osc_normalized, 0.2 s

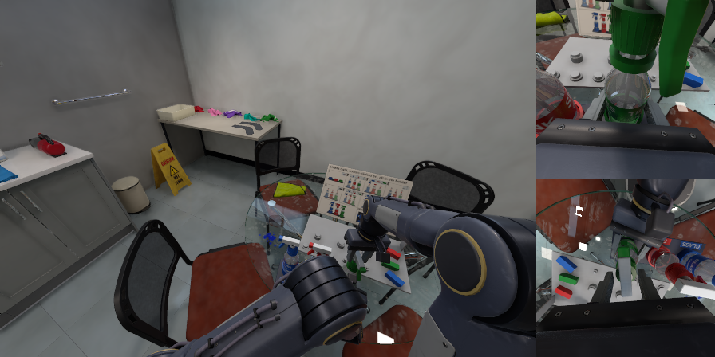R 431 -239 200, 0 0 -100, -9 100 0, 40. L 433 -238 69, 82 -31 -47, -36 -93 0, 57. Base. Camera 60 10 758, 81 11 -57, 13 -99 0

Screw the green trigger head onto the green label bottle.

[-0.002, 0.002, 0.119, 0.001, 0.002, 0.313, 0.28, 0.000, 0.000, 0.000, 0.000, 0.000, 0.000, 0.07, 0.000, 0.000, 0.000]
